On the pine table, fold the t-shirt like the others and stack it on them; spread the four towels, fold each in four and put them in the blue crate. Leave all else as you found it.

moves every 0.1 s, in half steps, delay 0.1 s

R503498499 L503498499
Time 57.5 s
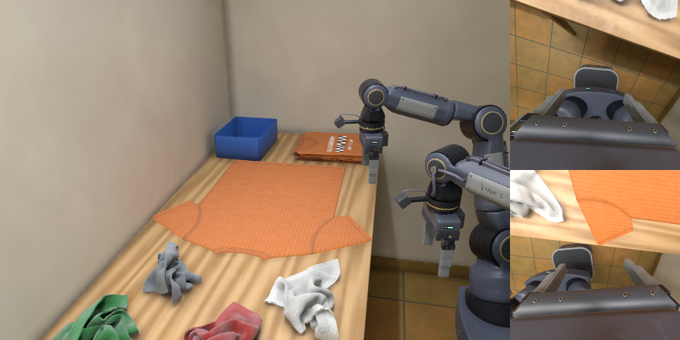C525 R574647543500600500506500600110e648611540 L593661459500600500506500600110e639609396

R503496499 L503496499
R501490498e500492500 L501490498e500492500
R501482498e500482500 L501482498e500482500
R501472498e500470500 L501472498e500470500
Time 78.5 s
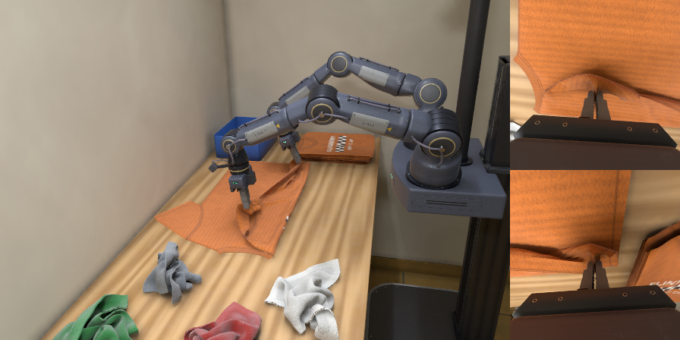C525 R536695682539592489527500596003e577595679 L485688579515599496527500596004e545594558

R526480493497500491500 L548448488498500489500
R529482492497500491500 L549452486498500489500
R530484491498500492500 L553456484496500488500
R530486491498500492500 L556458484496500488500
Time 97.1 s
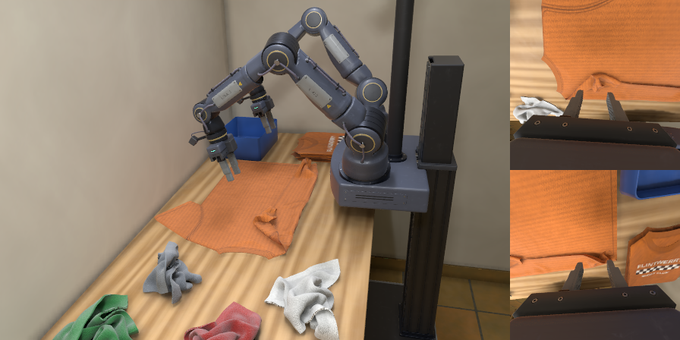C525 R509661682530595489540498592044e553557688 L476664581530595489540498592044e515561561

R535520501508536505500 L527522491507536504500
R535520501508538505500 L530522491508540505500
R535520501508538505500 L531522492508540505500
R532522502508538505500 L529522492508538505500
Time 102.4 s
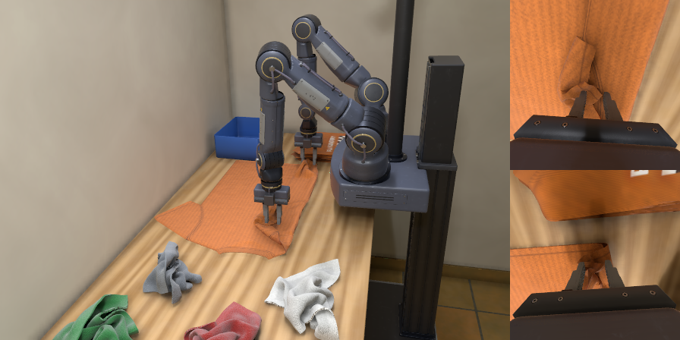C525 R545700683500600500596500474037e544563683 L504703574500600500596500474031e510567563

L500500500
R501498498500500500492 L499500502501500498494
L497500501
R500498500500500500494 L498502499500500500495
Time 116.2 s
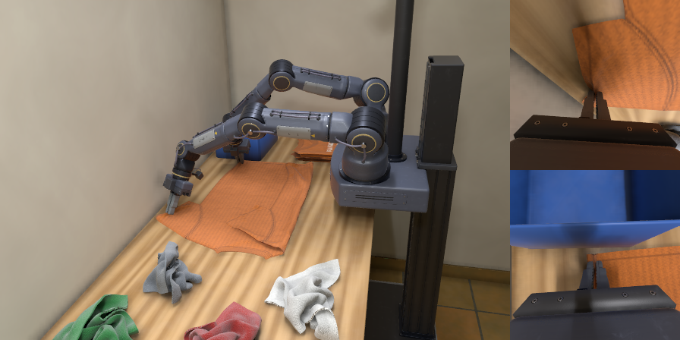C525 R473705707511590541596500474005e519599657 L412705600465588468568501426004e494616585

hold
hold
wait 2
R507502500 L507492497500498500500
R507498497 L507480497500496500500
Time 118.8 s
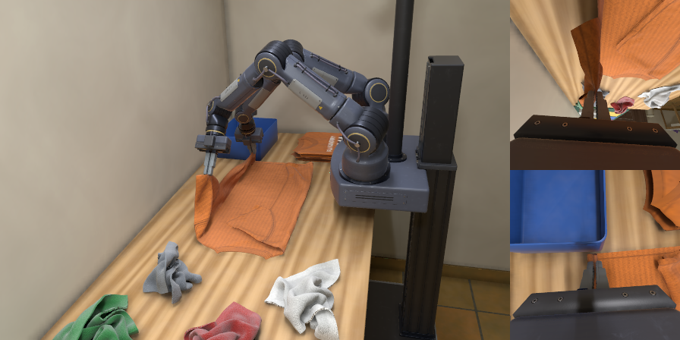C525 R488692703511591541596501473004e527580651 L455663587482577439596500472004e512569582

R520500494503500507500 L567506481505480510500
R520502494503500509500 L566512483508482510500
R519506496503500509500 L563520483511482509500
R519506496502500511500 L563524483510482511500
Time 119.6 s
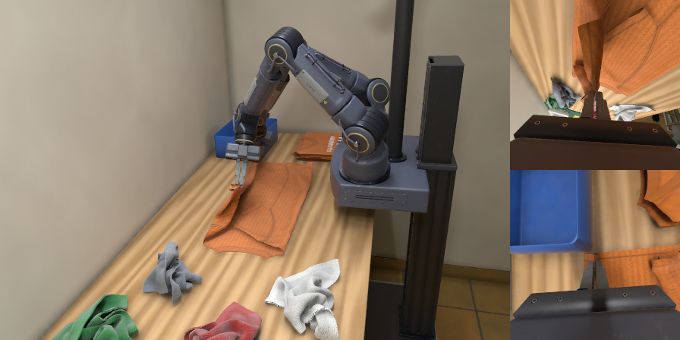C525 R495694701499590544595515474004e530578644 L480672580485583446598517498004e519560577

R515512495502500511500 L550546485519482507500
R514512497502500511500 L546550487517484506500
R514512497502500511500 L540552490517486506500
R514512497503500509500 L539554492517486506500
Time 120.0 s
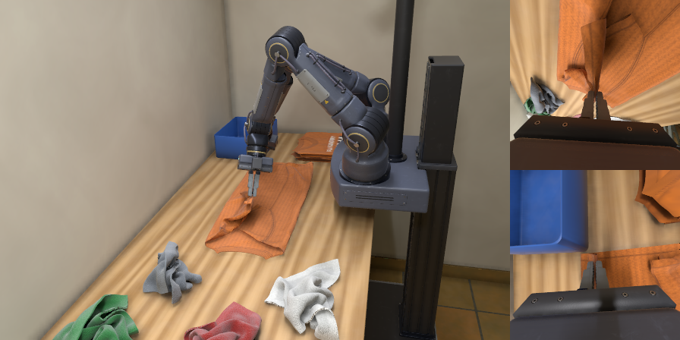C525 R498697700492588546594522474004e530579640 L490682578486588455597522512004e518560576

R514514497502500508500 L534556491514484504500
R513514499 L529558492511484502500
R511514498 L523556494506486502500
R508512498 L519546496504488500500
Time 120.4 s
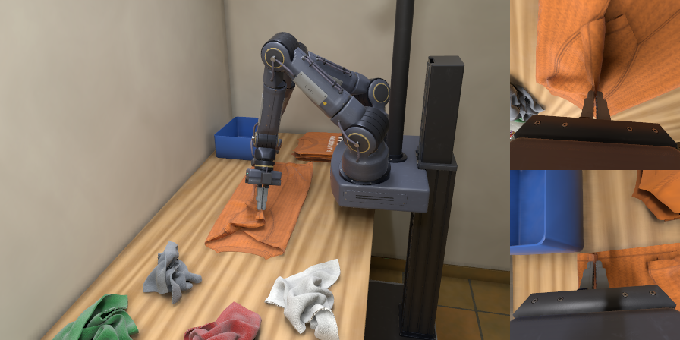C525 R500700699489588547593525474004e529582637 L495695576488591461594523525004e514566580

R507508497 L511534498503492499500
R506506499 L508526498503494499500
R503502499502500501500 L504514500
hold
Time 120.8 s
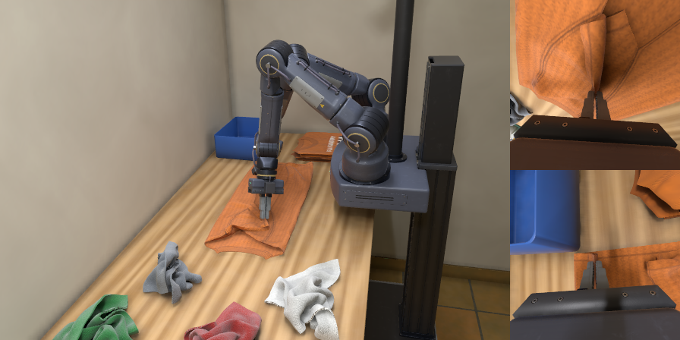C525 R501701699489588547593526474004e529583636 L497700576491592462593522529004e511570583

hold
hold
R503500499
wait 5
R502498501498500499510 L503500499498500499503
R502498501499500497508 L503500499498500499508
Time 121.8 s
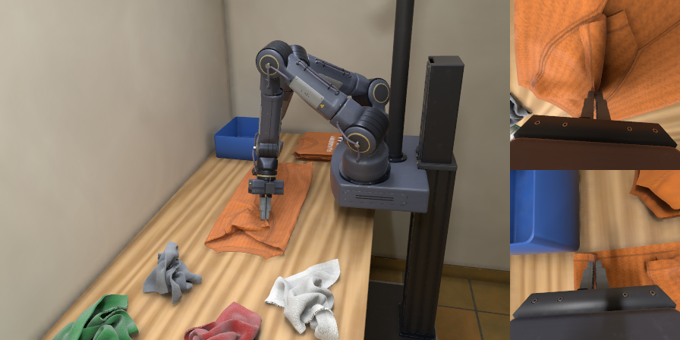C525 R501701699489588547593526474004e529583636 L497700576491592461593521529004e511570583

R502498501498500496500 L503498499498498496500
R503500499499500494518 L503498499499498494518
R502500501499500494500 L502500501500500493500
R500500500498500492519 L500500500498500492509
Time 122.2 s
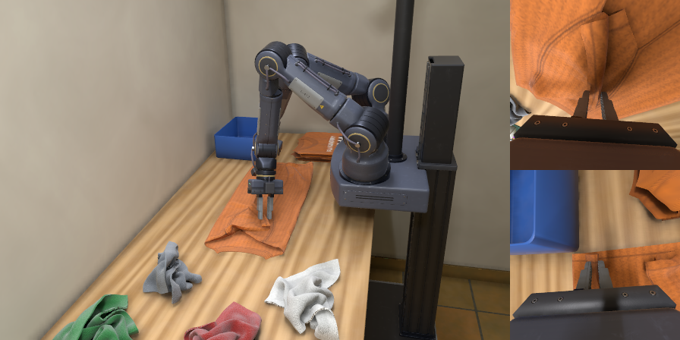C525 R501701699493588546594521474012e529583638 L497700576495592460594518529029e510571581

R500498500498500492500 L501500498497500491500
R501500498498500489522 L503502499498500489504
R503506499495500482500 L500508500496500483500
R503510499494500477500 L502512501494500477500
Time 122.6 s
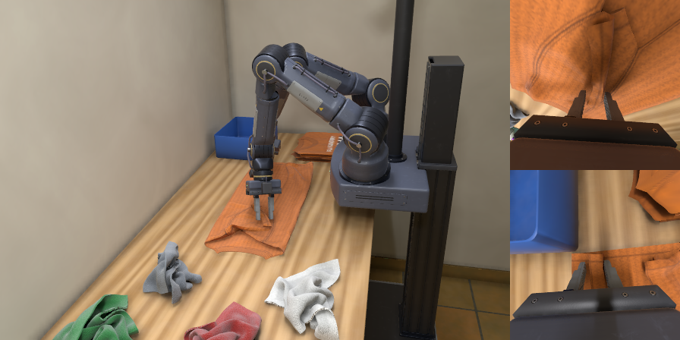C525 R501702699500590544596513474034e528583642 L497701576502591458595511529034e507573578

R507508500494500480500 L508510503492500478500
R518504495495500482500e493502526 L518506505496500483500
R529500492 L529500507498500492500
R534500491499500497503 L537498509499500497503
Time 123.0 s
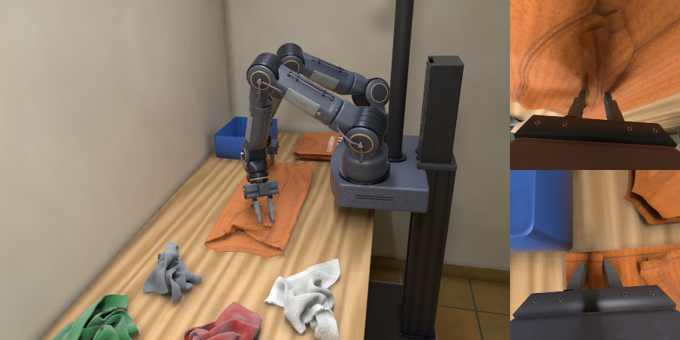C525 R504703698511591541596500473034e526583646 L500703576513588455596500529034e504578577

R540500490 L540500512
R540498490 L538500510
R540500490 L538500510
R537500491 L538498510500500500497
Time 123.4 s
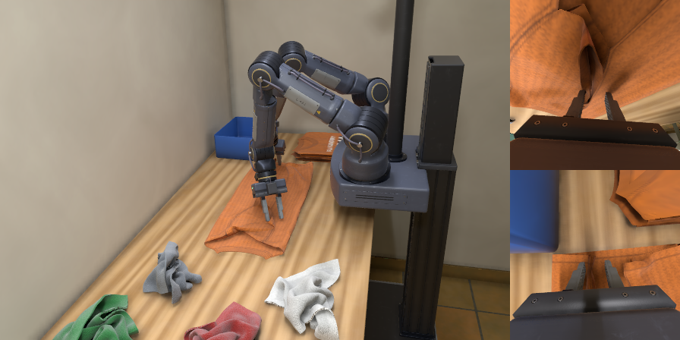C525 R511703696511591541596500473037e528581643 L508703579513588455596500529037e506577581

R534498491 L534498510e503500509
R530498493 L528498508
R523498494500500500497 L522500507
R515500495500500500496 L516500505
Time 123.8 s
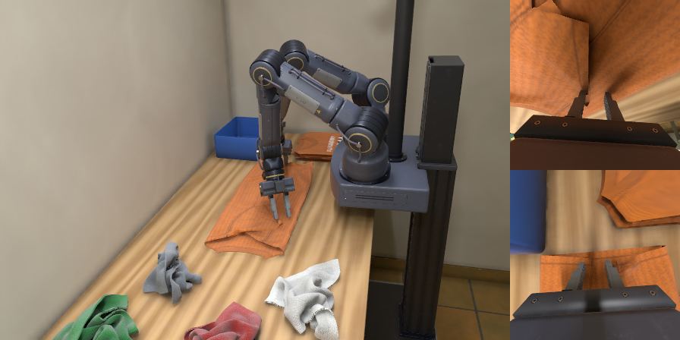C525 R517703695511591541596500474037e529580641 L513703580513588455596500529034e507576583

R508500498500500500509 L509500504
L504498500
R503498499
hold
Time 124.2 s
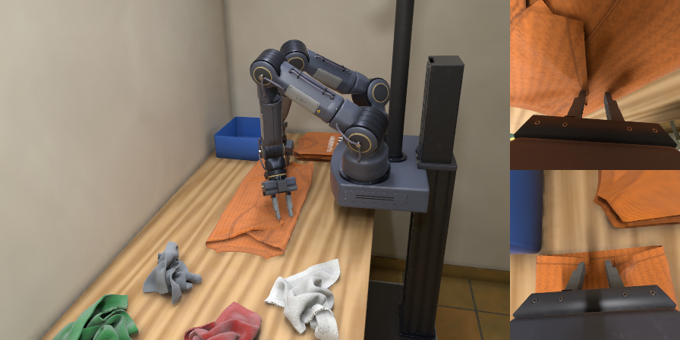C525 R518703694511590541596500474036e529580641 L514703581513588455596500529034e507576583

hold
hold
R503486499496496500500 L500486500503496502500
R502470497490492501500 L498472499508494505500
R503454495484486499500 L494458498513490509500
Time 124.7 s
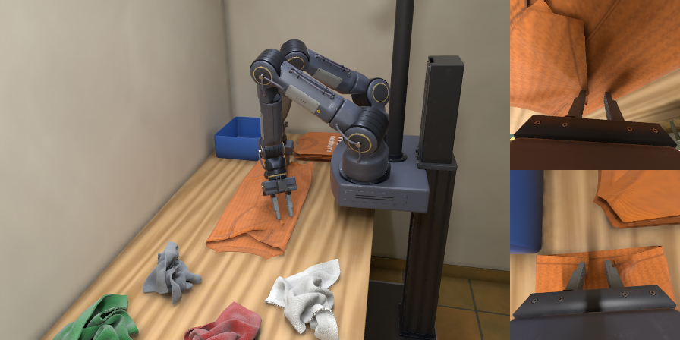C525 R518702694511591539597499475036e531576644 L514701581513589457595500530034e508573581

R504446493479482499500 L489448498514486511500
R503438492479480499500 L485440497516482512500
R501434491479476499500 L482436498519480512500
R499432490482472498500 L477434495519478512500
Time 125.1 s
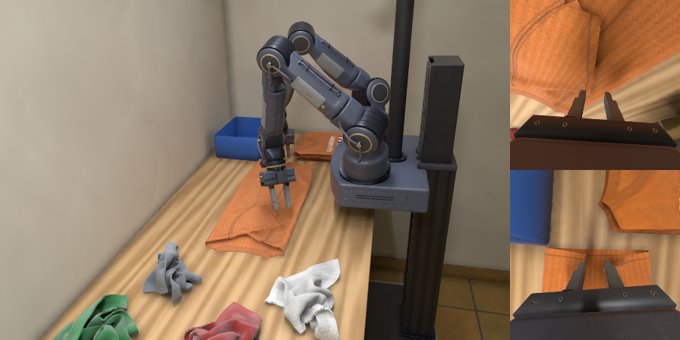C525 R518690693507596528599496488036e541561658 L511690581510594468591504540034e516561568

R498434489484470499500 L474436493515476510500
R497436486484468499500 L469436492513472509500
R498436484485468497500 L465438492513472509500
R497438482487468499500 L460438491513472509500
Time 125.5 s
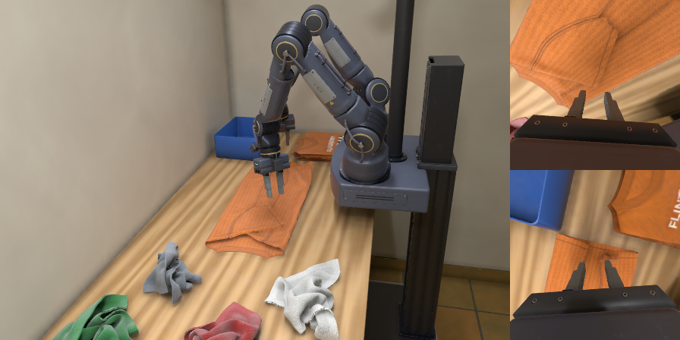C525 R518677690503598517599495511036e555550668 L505677579508598480582505556034e526553555

R497438479486468500500 L456440491515472510500
R495440478486468500500 L452440490515472510500
R495444478487470499500 L452444490513474509500
R496452476488472500500 L452450490512478508500
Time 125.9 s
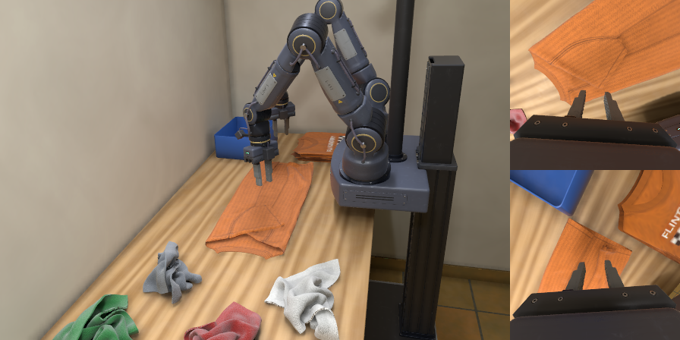C525 R517665686500600508594497533036e567545676 L496665577504600492570503572034e534548547

R497460479488476500500 L456458491510480506500
R498470484491482499500 L467468493508484505500
R499478487494488498500 L474476495507488504500
R500488493497494501500
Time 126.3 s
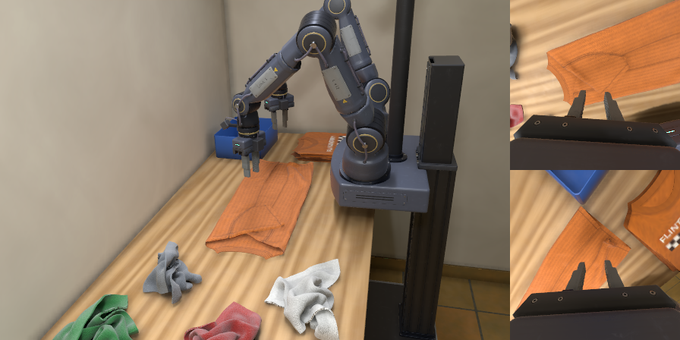C525 R516657682500600501588500548036e572544679 L487657576500600499559500581034e538548543

L497496498
hold
hold
B499500498
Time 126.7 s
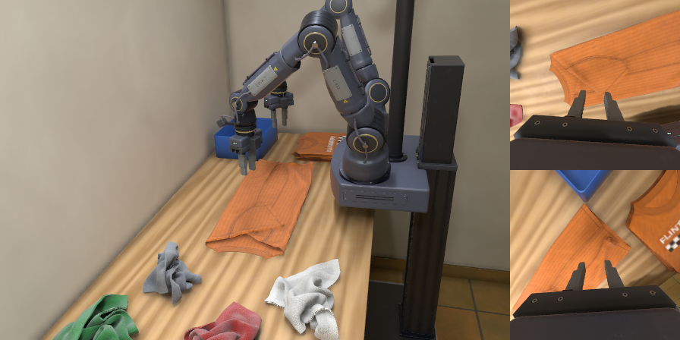C525 R516656682500600500587500549036e573543679 L486656576500600500558500581034e538548543

B496500491
B491500481
B486499469
B481499460
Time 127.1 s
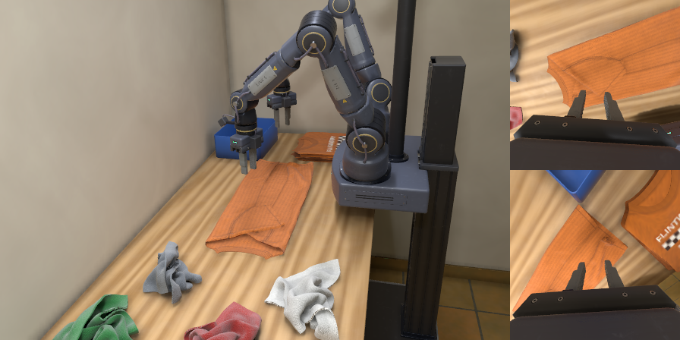C525 R522656685500600500589500545036e579543680 L488656580500600500562500578034e538547546

B477500451
B473500443
B469500434
B467500429
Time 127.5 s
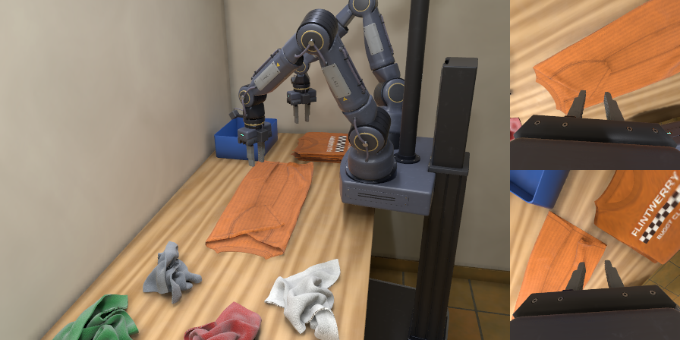C525 R546656694500600500595500531036e601543679 L495656596500600500574500568034e539547554

B464501422
B462501417
B461501417
B460501415
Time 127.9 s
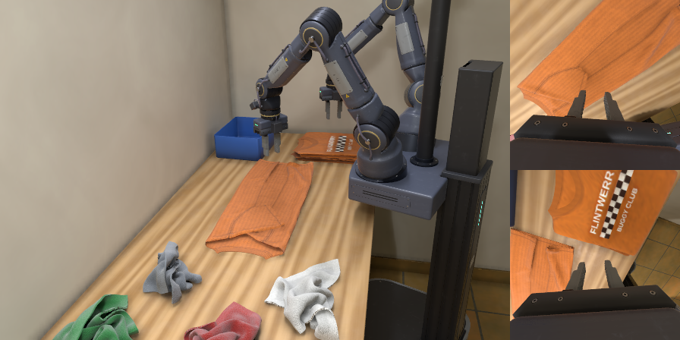C525 R582656700500600500600500508036e632543673 L510656616500600500587500549034e543548565

B460501415
B462500418
B463500419
B464500422
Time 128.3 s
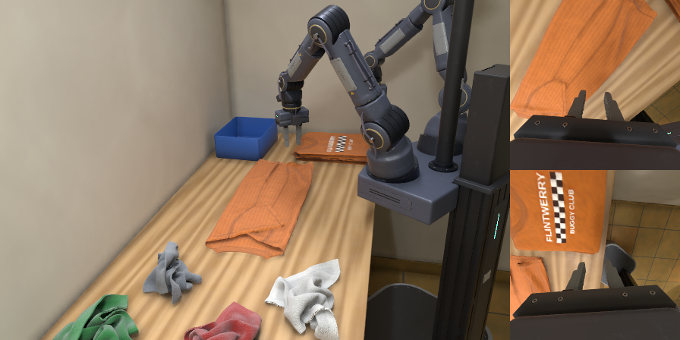C525 R620656697500600500599500484036e662543659 L530656633500600500596500527034e550548576

B467501429
B470500436
B474500444
B477500451
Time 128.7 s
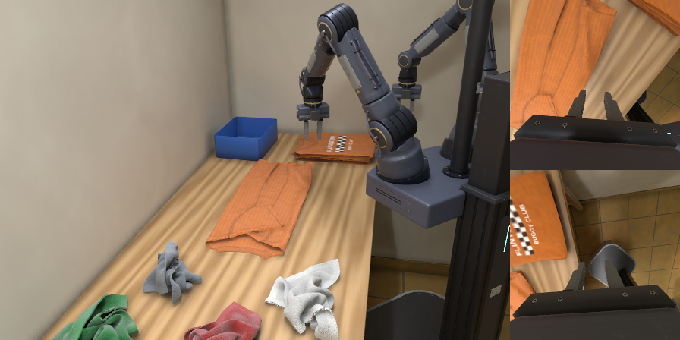C525 R648656689500600500594500466036e683544643 L548656642500600500600500508034e557548582

B482500460
B487499471
B491499482
B496500492
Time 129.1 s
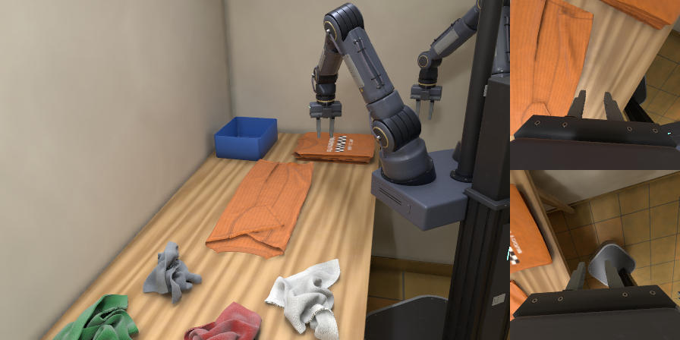C525 R661656683500600500590500457036e692544635 L558656646500600500600500499034e561548585

hold
hold
hold
hold
